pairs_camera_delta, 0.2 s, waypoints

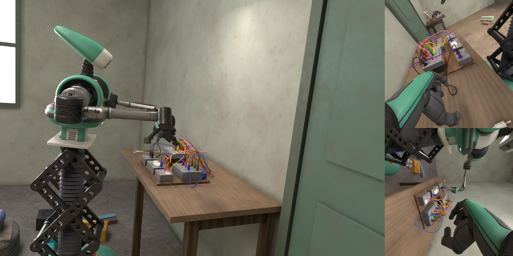R -81 66 1321, 47 63 62, -59 -29 75, 10, tips 17 30 106, 17 65 108, 6 43 74, -10 40 66, -21 39 60. L -250 78 2068, -28 96 7, -51 -21 84, 47, tips 15 -5 122, 15 -89 123, 7 -44 74, -9 -40 66, -22 -39 60. Base. Camera 545, 9 -98 -16

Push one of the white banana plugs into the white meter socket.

R: position x=+0 y=+0 z=+0 grip=+1 thumb thumb_x=+0 thumb_y=-1 thumb_z=+0 index index_x=+0 index_y=+0 index_z=-1 middle middle_x=+0 middle_y=+0 middle_z=+0 ring ring_x=+0 ring_y=+0 ring_z=-1 little little_x=+0 little_y=+0 little_z=+0 | L: position x=-51 y=+20 z=+16 rotation rx=-13.0 ry=+0.3 rz=+6.1 grip=-1 thumb thumb_x=+0 thumb_y=+0 thumb_z=+0 middle middle_x=+0 middle_y=+0 middle_z=+0 ring ring_x=+0 ring_y=+1 ring_z=+0 little little_x=+0 little_y=+0 little_z=+0 | base forward=+0 left=+0 turn_left=+0.0
